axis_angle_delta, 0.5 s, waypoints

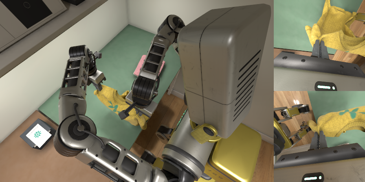R 268 43 1033, 7 1 -100, 100 4 7, 4. L 501 52 1032, -9 0 -100, -100 -4 9, 4. Base. Camera 137 228 1595, 31 -41 -86, -81 -58 -2

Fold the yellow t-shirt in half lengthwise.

right position: 0.0 0.0 4.7; gripper: 0.0
left position: 0.0 0.0 4.7; rotation: -0.42 -0.87 0.27 0.1; gripper: 0.0
base: 0.0 0.0 0.0
